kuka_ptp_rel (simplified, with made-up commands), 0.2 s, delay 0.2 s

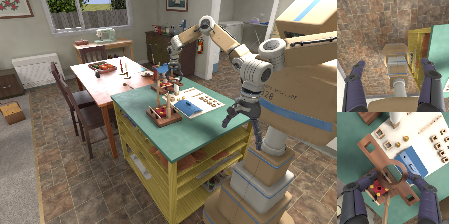R joints -14 130 -43 83 -40 37 -50, 178 -727 238, -11 -14 -98, -78 62 0, 63, tips 0 -42 146, 0 38 146. L joints 139 -12 -132 74 -49 59 -89, 408 42 344, 0 0 -100, 0 -100 0, 126, tips 0 75 146, 0 -74 147. Torso joints 567. Base. Camera 892 342 768, -44 -72 -53, -85 53 -2

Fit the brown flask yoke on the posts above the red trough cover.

R: PTP_REL {A1 -4.84, A2 2.99, A3 6.47, A4 -1.56, A5 -1.35, A6 2.91, A7 3.41}
R: GRIP(47.8)
L: PTP_REL {A1 0.03, A2 0.03, A3 0.14, A4 0.16, A5 -0.04, A6 -0.12, A7 0.11}
